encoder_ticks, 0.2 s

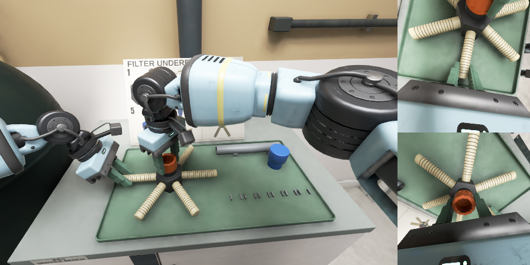R joints 131 1 -101 68 -75 85 15, 550 39 83, 0 0 -100, -78 63 0, 46. L joints 119 45 -95 93 -69 64 130, 553 156 32, 0 -50 -87, -100 2 -1, 21. Torso joints 376. Base. Head -6 37. Camera 212 -9 432, 80 -8 -60, -10 -100 0
3543,2059,903,2826,1195,3015,2214,46,3400,2559,967,3104,1267,2772,3533,21,376,0,0,2048,1984,2466

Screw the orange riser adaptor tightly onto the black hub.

3573,2051,867,2822,1235,2995,2516,41,3406,2561,970,3105,1271,2776,3534,15,372,0,0,2048,1984,2466
